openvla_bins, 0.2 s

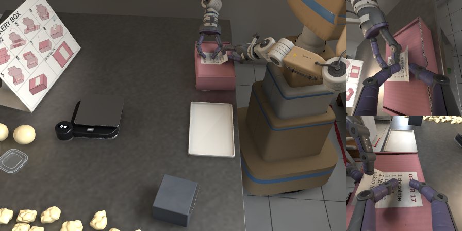R 145 -246 1668, -7 97 -23, -100 -7 3, 20, tips 0 -20 146, 0 17 146. L 219 -246 1641, -53 -5 85, 73 47 49, 15, tips 0 17 146, 0 -15 147. Base. Camera 1114, 2 -69 -72

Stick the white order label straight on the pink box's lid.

128 128 128 128 128 128 59 128 128 128 128 129 128 130 128 128 128 128 128 30 128 128 128 128 128 128 128 128 128
